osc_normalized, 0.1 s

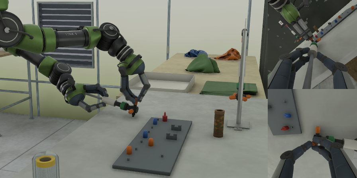R 544 -49 69, 17 -4 -98, -91 37 -17, 0, tips 0 -8 143, 12 9 145, -12 4 144. L 429 17 47, 89 -45 -9, -38 -61 -69, 10, tips 0 17 145, 12 -14 146, -12 -6 145. Base. Camera 454 -1258 380, 6 97 -22, 100 -6 1

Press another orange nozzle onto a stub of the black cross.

[0.000, 0.004, -0.001, 0.000, 0.000, 0.000, 1.00, 0.000, -0.020, 0.006, 0.000, 0.018, 0.004, 0.000, 0.014, 0.004, 0.000, 0.000, 0.000, 0.000, 0.000, 0.000, 0.99, 0.000, 0.000, 0.000, 0.000, 0.000, 0.000, 0.000, 0.000, 0.000, 0.000, 0.000, 0.000]
